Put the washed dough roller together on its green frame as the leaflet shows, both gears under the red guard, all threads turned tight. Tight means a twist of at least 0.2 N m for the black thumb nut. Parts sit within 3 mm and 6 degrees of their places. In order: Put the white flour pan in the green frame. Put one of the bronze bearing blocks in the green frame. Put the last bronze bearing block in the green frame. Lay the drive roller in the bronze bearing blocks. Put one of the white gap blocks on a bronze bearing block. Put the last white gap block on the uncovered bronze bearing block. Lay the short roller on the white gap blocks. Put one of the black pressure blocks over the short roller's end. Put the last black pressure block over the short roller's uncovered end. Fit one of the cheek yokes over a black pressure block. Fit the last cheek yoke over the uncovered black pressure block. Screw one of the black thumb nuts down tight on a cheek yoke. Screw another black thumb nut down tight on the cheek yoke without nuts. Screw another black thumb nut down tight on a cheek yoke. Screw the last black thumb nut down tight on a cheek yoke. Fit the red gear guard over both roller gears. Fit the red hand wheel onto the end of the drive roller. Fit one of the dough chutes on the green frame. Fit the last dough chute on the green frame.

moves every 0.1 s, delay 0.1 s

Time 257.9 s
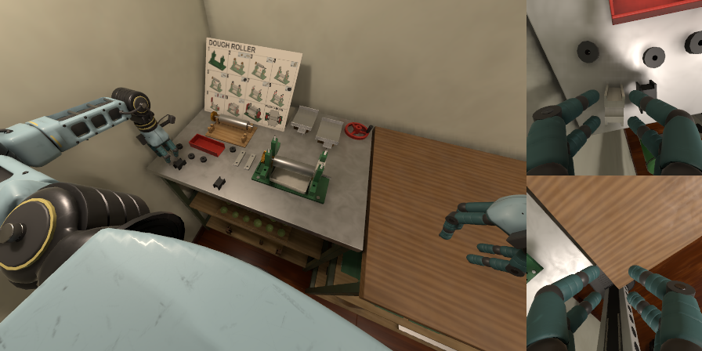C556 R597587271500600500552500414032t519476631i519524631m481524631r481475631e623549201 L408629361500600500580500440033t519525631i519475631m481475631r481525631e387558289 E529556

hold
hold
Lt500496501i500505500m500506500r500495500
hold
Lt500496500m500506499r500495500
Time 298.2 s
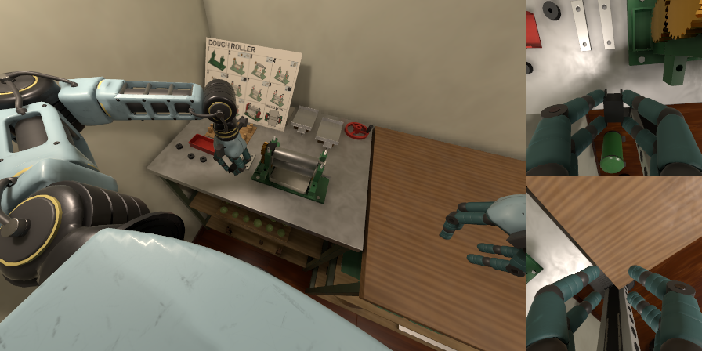C556 R596587271500600500552500414032t519476631i519524631m481524631r481475631e623549201 L478611333500600500589500455017t519515631i519482631m481483631r481517631e406545316 E529556

L563451497
L563461497499497499500
L567475498
L572486498500497499500e572483515
L578494498500497499500e578487510
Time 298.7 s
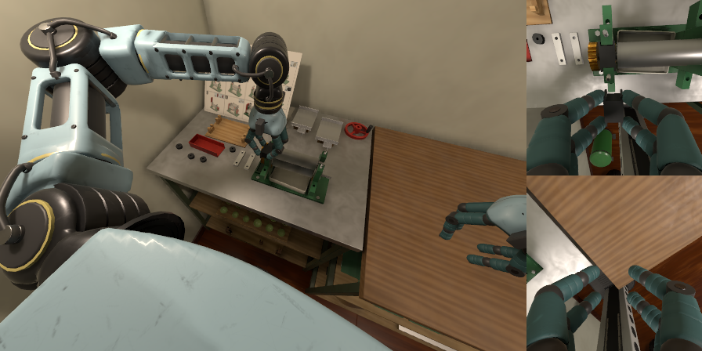C556 R596587270500600500552500414032t519476631i519524631m481524631r481475631e622549201 L503591333500600500591500458017t519515631i519482631m481483631r481517631e429534327 E529556

L580497497501497499500
L576499497501497499500
L566501498
L550507499t500485494
L534514499501499498500
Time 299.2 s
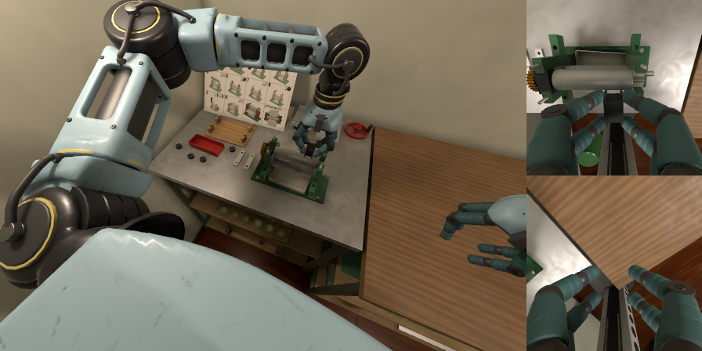C556 R596587270500600500552500414032t519476631i519524631m481524631r481475631e622549200 L535589332499600499592501462017t519515631i519482631m481483631r481517631e459530329 E529556

L518519500
L507522500
L501517501
hold
hold
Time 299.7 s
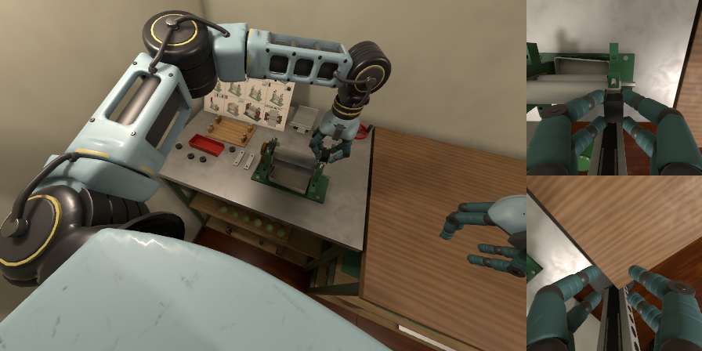C556 R596587270500600500552500414032t519476631i519524631m481524631r481475631e622549200 L545595332500600500593500463017t519515631i519482631m481483631r481517631e468534328 E529556

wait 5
L498499500
hold
hold
L498500500500501501500
L499501500500502502500
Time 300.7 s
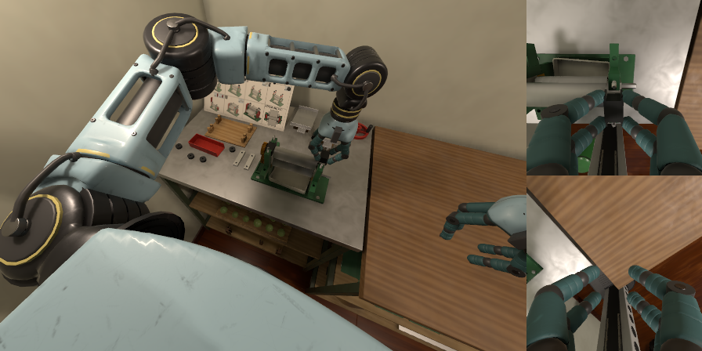C556 R596587270500600500552500414032t519476631i519524631m481524631r481475631e622549200 L544596332500600500593500463017t519515631i519482631m481483631r481517631e468534329 E529556

L499503500500503502500
L499504499
L499504499
L499504499
L499505499
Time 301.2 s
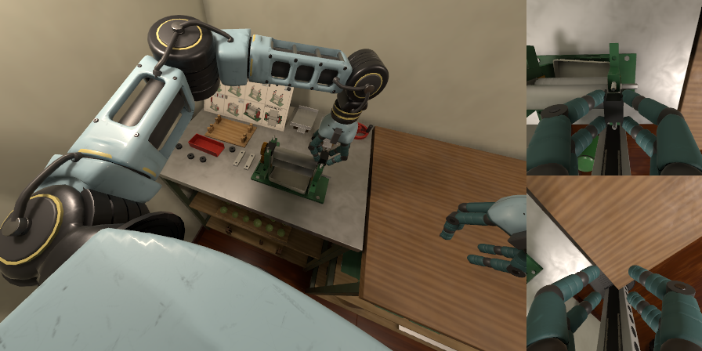C556 R596587270500600500552500414032t519476631i519524631m481524631r481475631e622549200 L544597332498600500592502460017t519515631i519482631m481483631r481517631e469535328 E529556

L499505500
L498504500
hold
L498501499
hold
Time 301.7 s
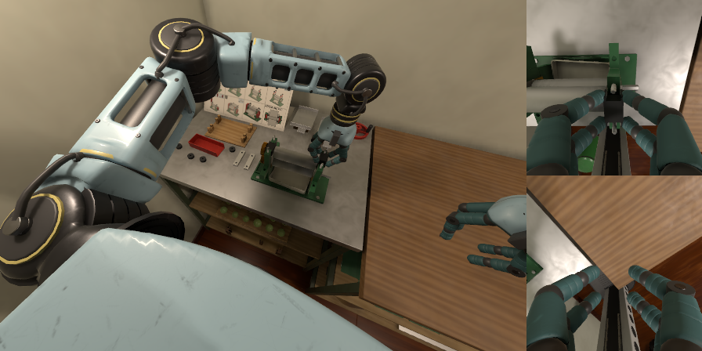C556 R596587270500600500552500414032t519476631i519524631m481524631r481475631e622549200 L544599332498600500592502460017t519515631i519482631m481483631r481517631e469535328 E529556

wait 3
L499504500
L499507500
L498508500
hold
hold
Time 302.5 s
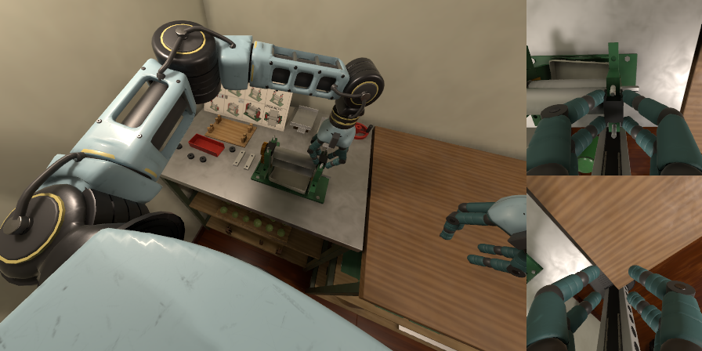C556 R596587270500600500552500414032t519476631i519524631m481524631r481475631e622549200 L545601332498600500592502460017t519515631i519482631m481483631r481517631e469536329 E529556

hold
Lt500486495i500525488
L499499499
Lt500489496i500519491m500518492r500482492
Lt500496499i500507498m500506498r500494498
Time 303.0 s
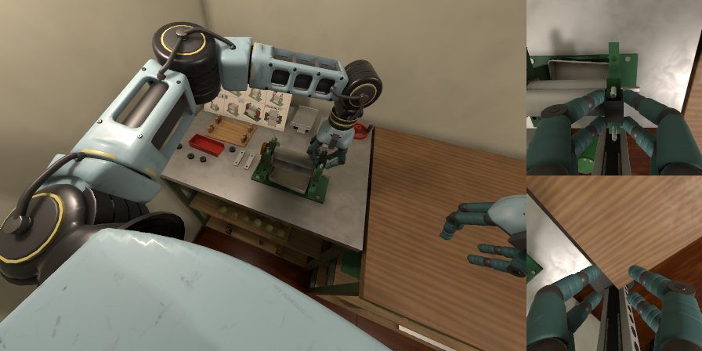C556 R596587270500600500552500414032t519476631i519524631m481524631r481475631e622549200 L544602332498600500592502460017t519516631i519483631m481484631r481517631e469537329 E529556

Lt500501500i500499500m500499500r500501500
Lt500503500i500497500m500497500r500503500
Lt500505500i500495500m500495500r500505500
Lt500507500i500493500m500493500r500507500
Li500496500m500495500r500504500
Lt500503500
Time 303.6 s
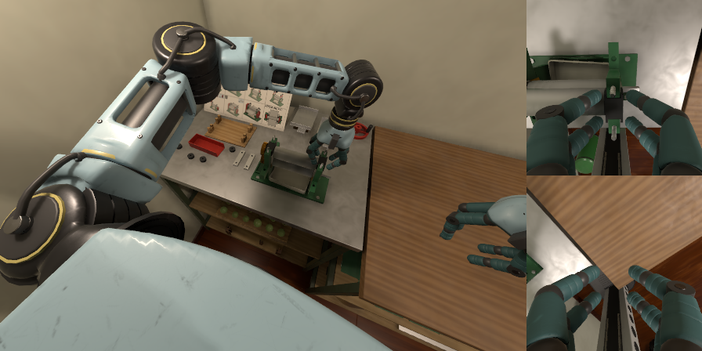C556 R596587270500600500552500414032t519476631i519524631m481524631r481475631e622549200 L545602332498600500592502460030t519523631i519476631m481477631r481523631e469536329 E529556

hold
hold
L498488500t500499500i500501500m500501500
L497477500
L489470503
L479470507
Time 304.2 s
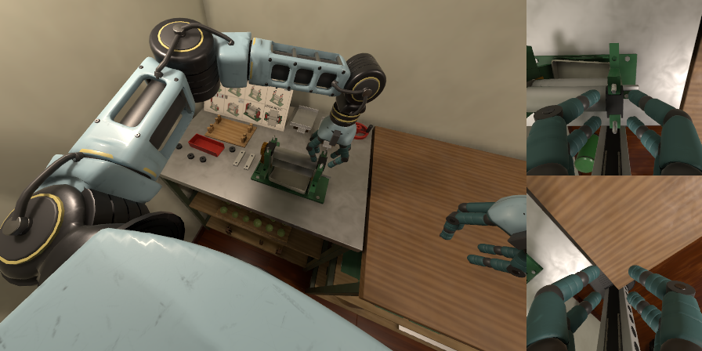C556 R596587270500600500552500414032t519476631i519524631m481524631r481475631e622549200 L544598332498600500592502460031t519524631i519476631m481476631r481524631e469535329 E529556

L462479515
L447487522499499500500e450493506
L433494527
L425498530499498500500
L422500530
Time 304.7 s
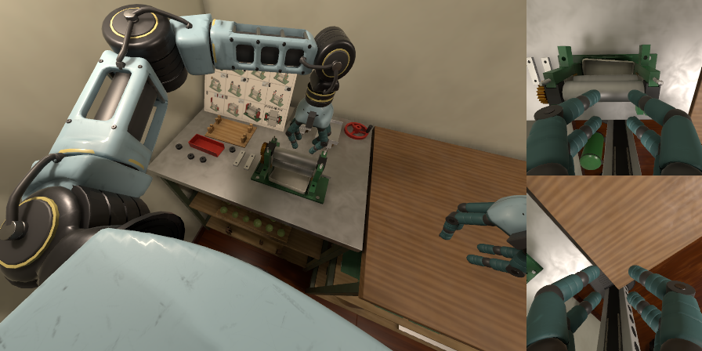C556 R596587270500600500552500414032t519476631i519524631m481524631r481475631e622549200 L530591339499600500592501461031t519523631i519476631m481476631r481524631e454532330 E529556

L421501531500498500500
L424505529
L428512528500498500500
L434526526e452518485
L439541524e459520485
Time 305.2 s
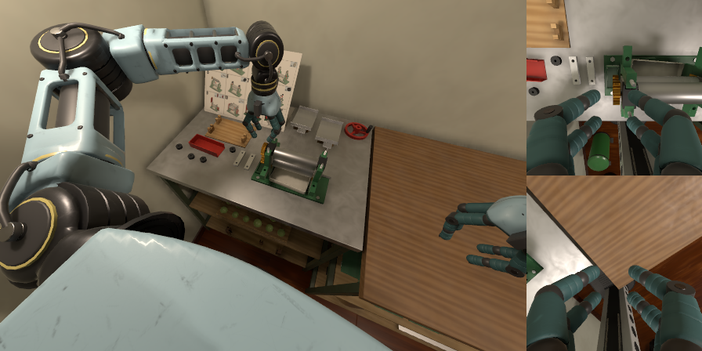C556 R596587270500600500551500414032t519476631i519524631m481524631r481475631e622549200 L501592351500600500593500463031t519523631i519476631m481476631r481524631e427536327 E529556

L448554520500499501500e470520488
L456562516
L465563512
L472559510
L479548507501499500500
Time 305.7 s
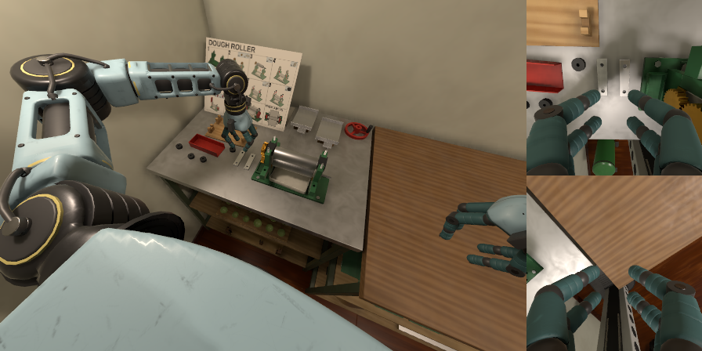C556 R596587270500600500552500414032t519476631i519524631m481524631r481475631e623549200 L480615359500600499593500464031t519523631i519476631m481476631r481524631e415544323 E529556

L484536505
L490521502
hold
hold
hold
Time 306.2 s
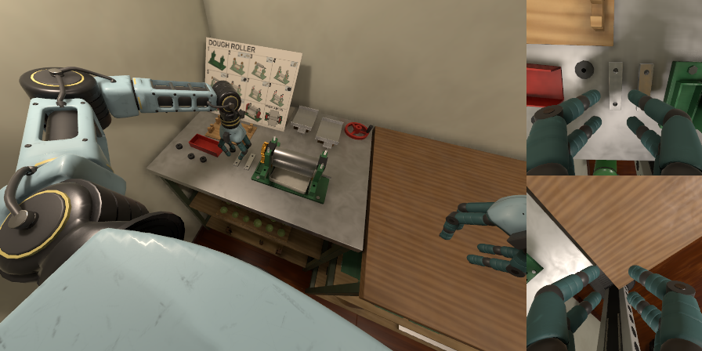C556 R596587270500600500552500414032t519476631i519524631m481524631r481475631e623549200 L475626361500600500594500465031t519523631i519476631m481476631r481524631e413548322 E529556

hold
hold
hold
L501499499
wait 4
L500507499
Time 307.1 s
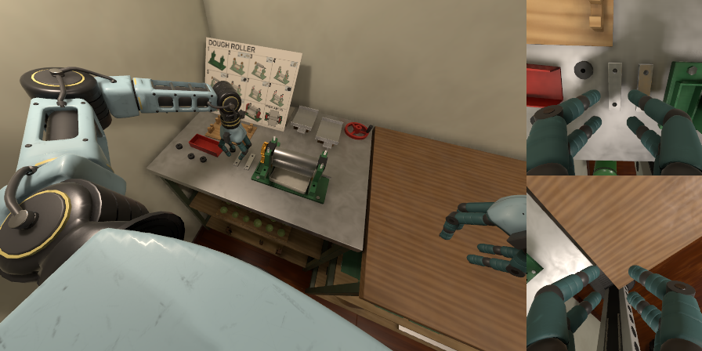C556 R596587270500600500552500414032t519476631i519524631m481524631r481475631e623549200 L475626361500600500594500465031t519523631i519476631m481476631r481524631e413549322 E529556

L501515498500501500500
L501521498
L500522499
L500520499
L499517499
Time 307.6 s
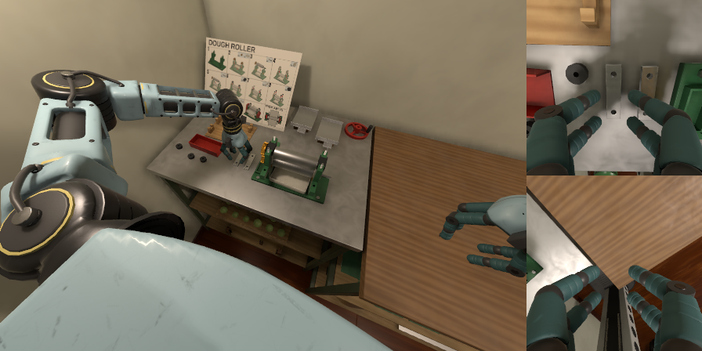C556 R596587270500600500552500414032t519476631i519524631m481524631r481475631e622549200 L475633361500600500593500464031t519523631i519476631m481476631r481524631e415550323 E529556

L499512499
L499506499
hold
hold
hold
Lt500494500i500505500m500505500r500495500
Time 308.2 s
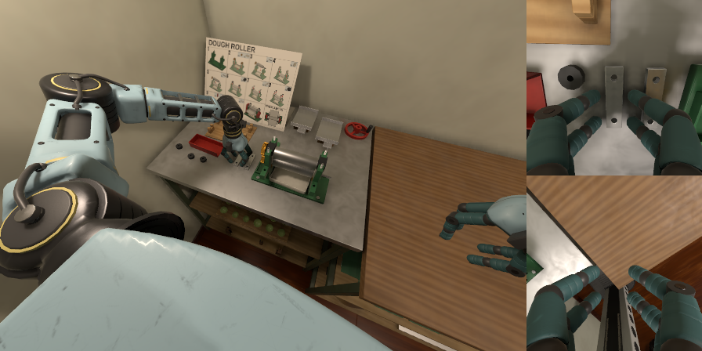C556 R596587270500600500552500414032t519476631i519524631m481524631r481475631e623549200 L475637361500600500593500464031t519523631i519476631m481476631r481524631e415552323 E529556

hold
Lt500494500i500505500m500505500
Lt500494500i500505500m500505500r500495500
Lt500494500i500505500m500505500r500495500
Lt500494500i500505500m500505500r500495500
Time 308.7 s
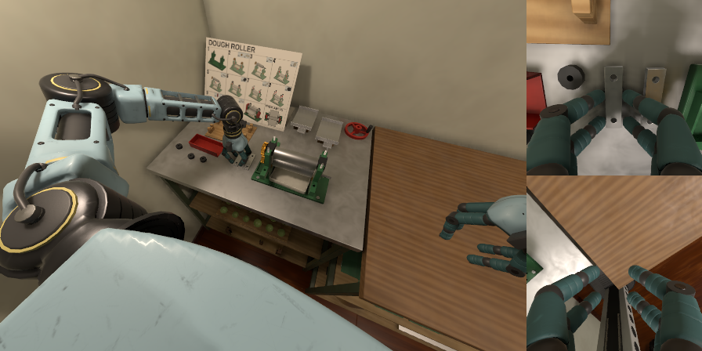C556 R596587270500600500552500414032t519476631i519524631m481524631r481475631e622549200 L475637361500600500593500464018t519516632i519482631m481482631r481518631e415552323 E529556

Lt500500499i500500499m500501500r500498500
Lt500495498i500506498m500505498r500496498
Lt500492497i500512496m500510496r500491497
L500500499t500490496i500515494m500514494r500487495
L500500499m500513495
hold
L500501499i500514495
hold
L500500499
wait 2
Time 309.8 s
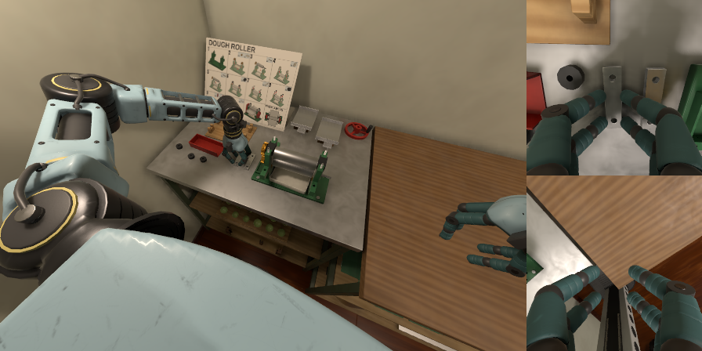C556 R596587270500600500552500414032t519476631i519524631m481524631r481475631e623549200 L475637361500600500593500464015t519514631i519483631m481484631r481516631e416552323 E529556

hold
hold
L500501499
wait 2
L499490499
L501477498
L506459496
L512446492
L520436488
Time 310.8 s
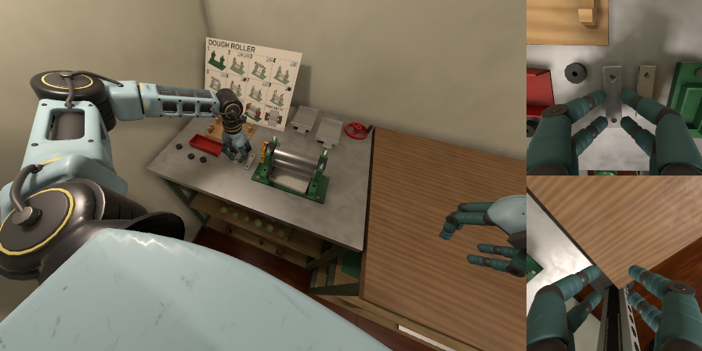C557 R596587270500600500552500414032t519476631i519524631m481524631r481475631e623549200 L476631361500600500593500464015t519514631i519483631m481484631r481516631e414550322 E529556

L526431485
L532432482e513478506
L536436480499501500500e519475508
L543444475e527476511
L548453472
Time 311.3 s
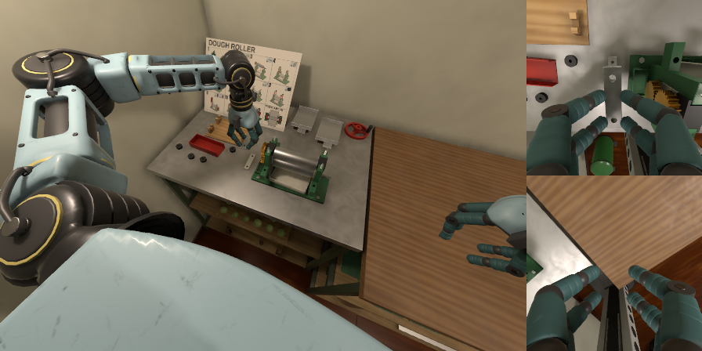C556 R596587270500600500552500414032t519476631i519524631m481524631r481475631e623549200 L488604355500600500593500464015t519514631i519483631m481484631r481516631e416543323 E529556

L548464472500501500500
L543475475500501500500
L531490482
L518501488
L508506494
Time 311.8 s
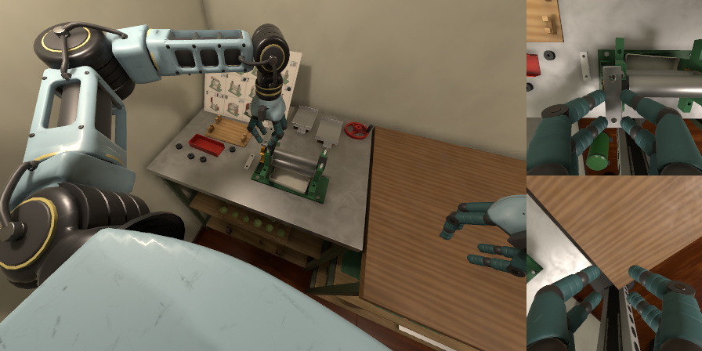C556 R596587270500600500552500414032t519476631i519524631m481524631r481475631e622549201 L504592345500600500593500463015t519514631i519483631m481484631r481516631e428536328 E529556

hold
hold
hold
hold
L500499499500501500500
L500500499500503501500
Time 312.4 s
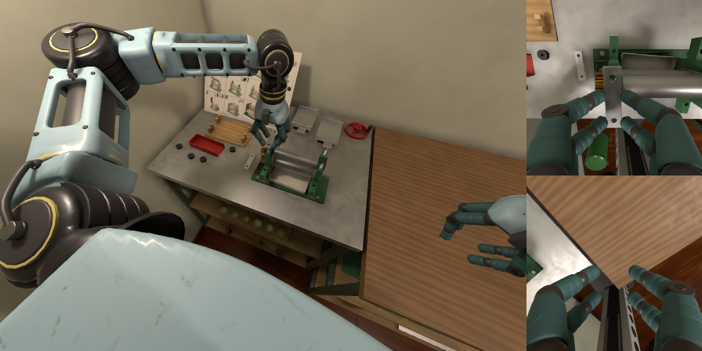C556 R596587270500600500552500414032t519476631i519524631m481524631r481475631e622549200 L506594345500600500593500463015t519514631i519483631m481484631r481516631e430536328 E529556

L500501499499504502500
L500503499
L500504500500502501500
L499504500
L499504499
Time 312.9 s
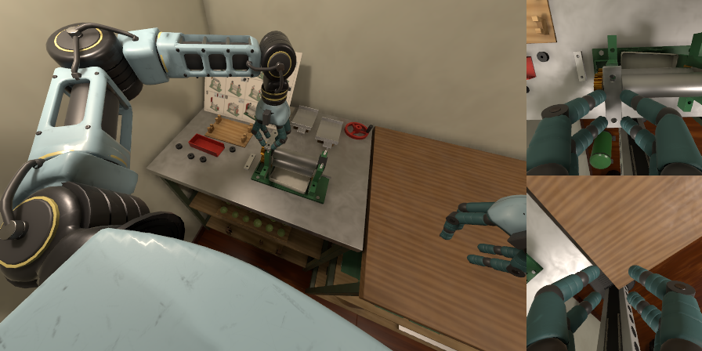C556 R596587270500600500552500414032t519476631i519524631m481524631r481475631e622549200 L506595345498600499591501459015t519514631i519483631m481484631r481516631e432536329 E529556

L499504499
L499504499
hold
hold
hold
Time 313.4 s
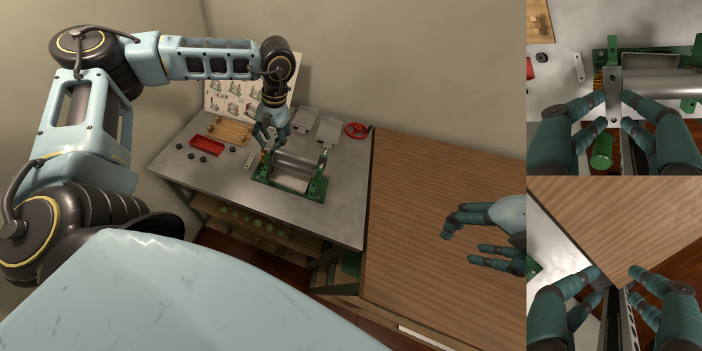C556 R596587270500600500552500414032t519476631i519524631m481524631r481475631e622549200 L506596345498600500591501459015t519514631i519483631m481484631r481516631e432537329 E529556

hold
hold
L499504499
L499508499
L499508499
L499505499
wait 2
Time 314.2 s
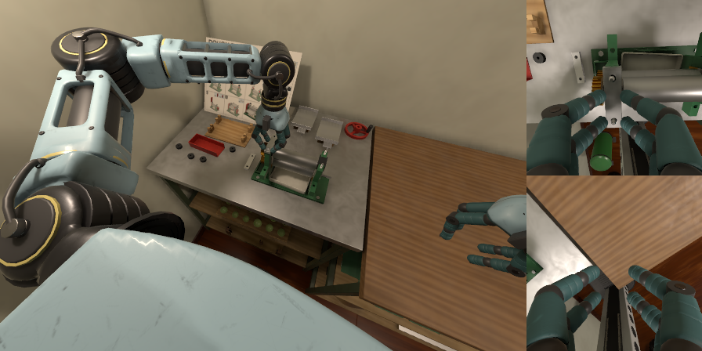C556 R596587270500600500552500414032t519476631i519524631m481524631r481475631e622549200 L506599345498600500591501459015t519514631i519483631m481484631r481516631e432538329 E529556

hold
hold
L499501499
L499502499
L499503499t500492498r500487495
L500503499
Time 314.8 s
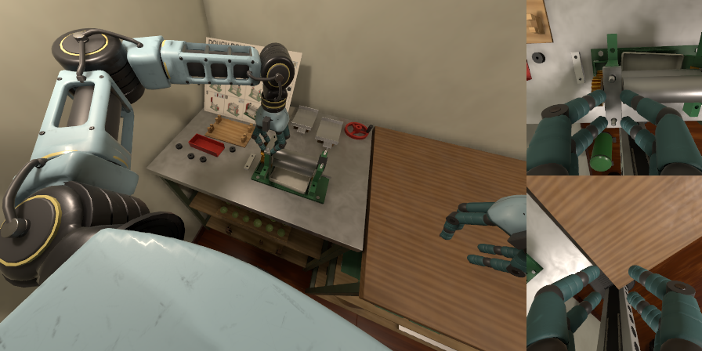C556 R596587270500600500552500414032t519476631i519524631m481524631r481475631e622549200 L506599345498600500591501459015t519514631i519483631m481484631r481516631e432538329 E529556

L500504499
hold
L499499499
hold
hold
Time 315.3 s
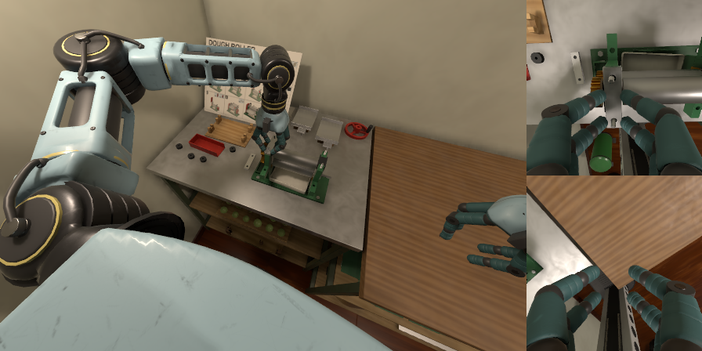C556 R596587270500600500552500414032t519476631i519524631m481524631r481475631e622549201 L506600345499600500591501459015t519514631i519483631m481484631r481515631e432539329 E529556

hold
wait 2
Lt500492497i500513496m500511496r500489496
Lt500497499i500506498m500505498r500495498
Lt500501500i500499500m500499500r500501500
Lt500503500i500497500m500497500r500503500
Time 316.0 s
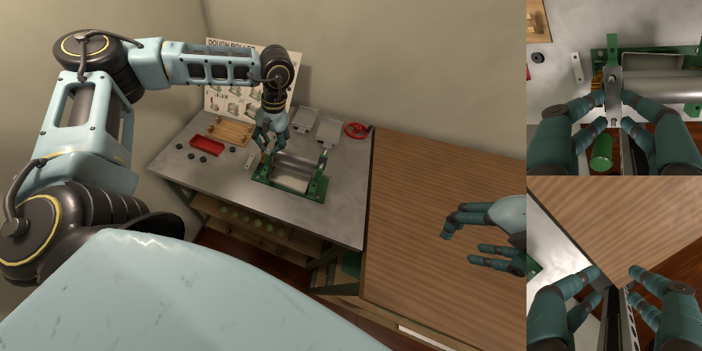C556 R596587270500600500552500414032t519476631i519524631m481524631r481475631e622549200 L506600345498600500591501459015t519514632i519483631m481484631r481516631e432539329 E529556

Lt500505500i500496500m500496500r500504500
Lt500510500i500492500m500492500r500508500
Lt500507500i500495500m500495500r500505500
Li500498500
Lr500501500
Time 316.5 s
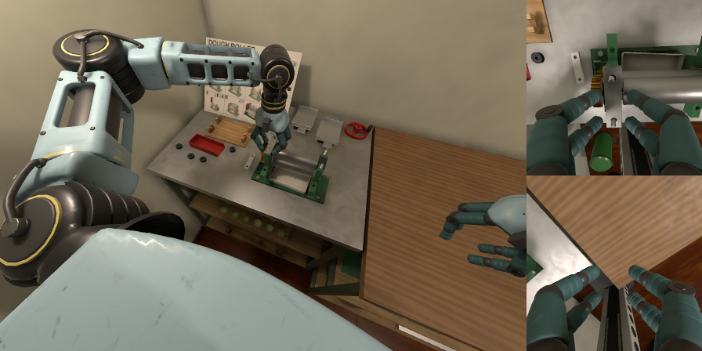C556 R596587270500600500552500414032t519476631i519524631m481524631r481475631e622549200 L506600344498600500591501459031t519523632i519476631m481477631r481522631e432539329 E529556

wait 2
L499488500t500498499i500502500m500501500r500499500
L499476500
L497465502
L492463505500499499500
L480472513499498498500
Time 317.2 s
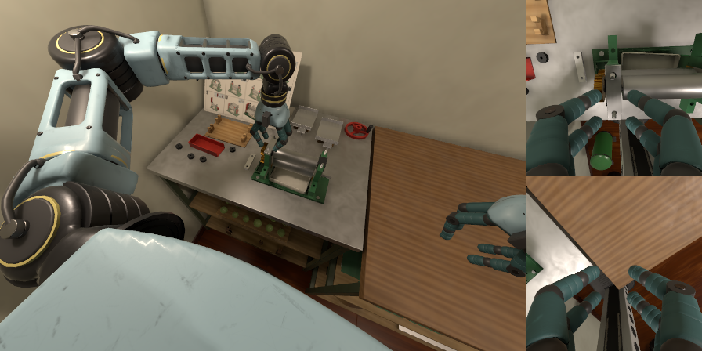C556 R596587270500600500552500414032t519476631i519524631m481524631r481475631e622549200 L506594345499600500591501459028t519522631i519478631m481477631r481522631e431537329 E529556

L468487523498497496500
L457508531498496494500
L453526534498495494500
L459538529499495495500
L470544521499496497500
